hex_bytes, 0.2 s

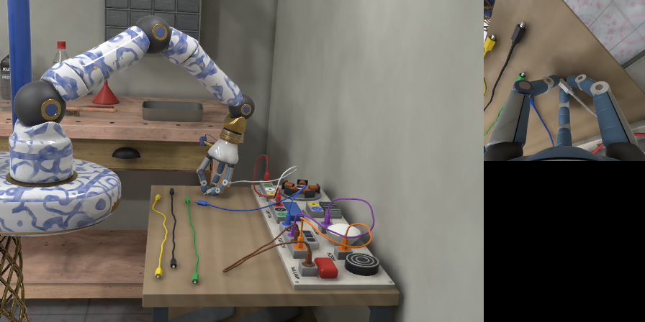R -56 545 1618, -29 95 -10, 90 31 31, 14, tips 0 -17 147, 12 6 147, -13 7 146. Base. Camera 562, 2 27 96, 100 -6 0

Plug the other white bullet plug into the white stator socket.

7FE7CC762800800800FFF80087A7D07AD7D17DB84C7CE7E0800800800
